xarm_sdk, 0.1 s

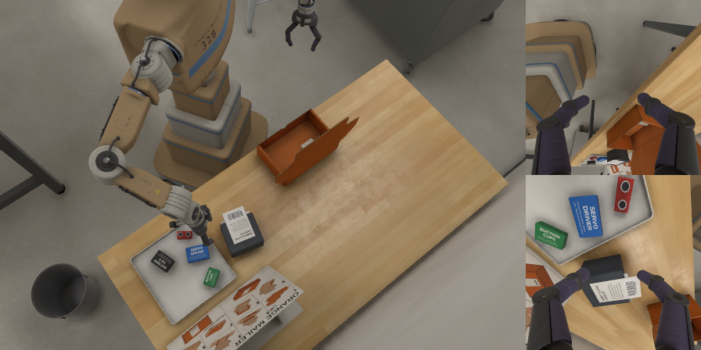R 283 -569 128, 19 10 -98, -46 89 1, 69, tips 0 -43 146, 0 43 147. L 348 192 158, 10 -29 -95, 99 2 10, 69, tips 0 43 146, 0 -43 146. Base. Camera 535 -866 1613, -10 33 -94, 94 34 3
right.set_servo_cartesian([283.0, -569.5, 128.4, 179.7, 12.3, -153.0])
right.set_gripper_position(462)
right.move_thumb(0.0, -42.6, 146.0)
right.move_index(0.0, 42.5, 146.6)
left.set_servo_cartesian([348.1, 191.8, 158.0, 174.2, 16.8, 89.7])
left.set_gripper_position(468)
left.move_thumb(0.0, 43.2, 146.0)
left.move_index(0.0, -42.8, 146.1)
base.move(0.0, 0.0, 0.0)

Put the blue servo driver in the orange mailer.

right.set_servo_cartesian([266.8, -625.9, 123.4, 179.9, 11.9, -147.7])
right.set_gripper_position(457)
right.move_thumb(0.0, -42.8, 146.0)
right.move_index(0.0, 42.4, 146.6)
left.set_servo_cartesian([348.0, 191.7, 157.8, 174.3, 16.8, 89.7])
left.move_thumb(0.0, 43.4, 146.0)
left.move_index(0.0, -43.1, 146.1)
base.move(0.0, 0.1, 0.0)
